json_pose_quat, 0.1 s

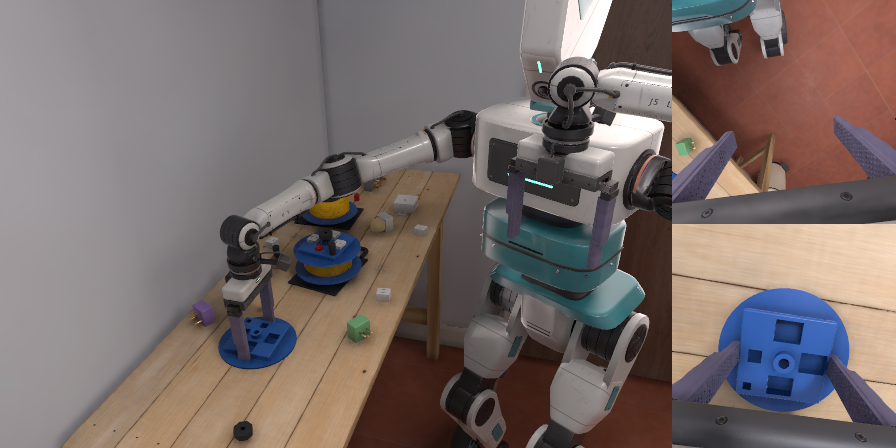R 623 -336 18, 0 0 -100, 87 49 0, 112. L 337 158 325, 0 0 -100, 0 100 0, 128. Base. Camera 1082 537 794, -55 -69 -47, -75 65 -7
{"right": {"position": [0.623, -0.336, 0.018], "rotation": [0.000, 0.503, 0.864, 0.001], "gripper": 0.112}, "left": {"position": [0.337, 0.158, 0.325], "rotation": [0.000, 0.000, 1.000, 0.000], "gripper": 0.128}, "base": [0.000, 0.000, 0.000]}

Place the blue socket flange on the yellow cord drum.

{"right": {"position": [0.623, -0.336, 0.032], "gripper": 0.102}}
